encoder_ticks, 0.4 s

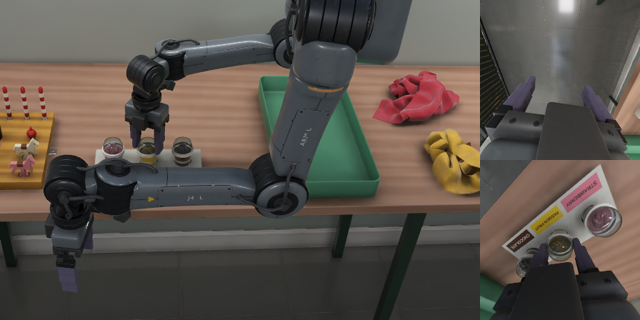R joints 1 2 -13 87 -39 -87 -22, 397 -128 81, 0 0 -100, 96 -27 0, 50. L joints 3 0 14 97 -4 -100 -10, 438 336 160, 0 0 -100, 0 -100 0, 94. Torso joints 692. Base. Camera 135 1137 1132, 2 -76 -64, -99 -8 7
2056,2068,1902,3043,1599,1056,1796,50,2079,2048,2207,3155,2004,911,1933,94,692,0,0,2048

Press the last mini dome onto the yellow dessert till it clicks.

2063,2082,1881,3019,1611,1082,1805,51,2079,2048,2208,3156,2004,909,1932,94,691,0,0,2048
